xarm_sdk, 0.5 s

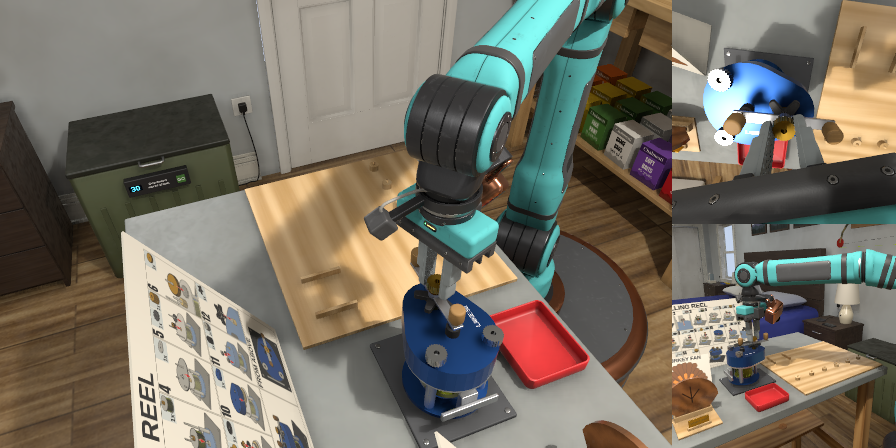R 505 333 1023, 0 0 -100, 33 -94 0, 23. Camera 750 708 1510, -22 -71 -66, -94 33 -4
arm.set_servo_cartesian([504.8, 333.4, 1022.6, -179.9, 0.1, 19.4])
arm.set_gripper_position(181)

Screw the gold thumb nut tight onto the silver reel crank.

arm.set_servo_cartesian([504.9, 333.3, 1022.3, -179.9, 0.2, 10.8])
arm.set_gripper_position(100)
